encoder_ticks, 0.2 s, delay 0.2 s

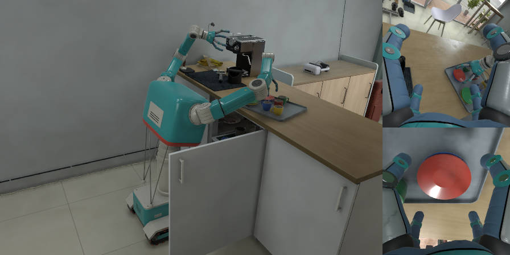R joints 122 49 -69 65 101 -106 -13, 594 -183 926, 12 3 -99, 52 85 9, 114, tips 0 -64 123, 63 0 123, 0 63 123, -64 0 123. L joints 116 68 -28 108 -103 82 30, 491 163 1179, 84 -48 -24, 10 -31 95, 120, tips 0 67 123, 66 0 123, 0 -66 123, -67 0 123. Torso joints 158. Base. Camera -829 -1702 1618, 45 78 -43, 87 -49 3
3432,2608,1259,2789,3202,842,1904,114,0,-64,123,63,0,123,0,63,123,-64,0,123,3364,2824,1731,3274,880,2982,2388,120,0,67,123,66,0,123,0,-66,123,-67,0,123,158,0,0,2048

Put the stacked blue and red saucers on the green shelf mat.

3409,2556,1244,2699,3198,821,1850,115,0,-64,123,64,0,123,0,64,123,-64,0,123,3364,2824,1731,3274,880,2982,2388,120,0,67,123,67,0,123,0,-67,123,-66,0,123,158,0,0,2048
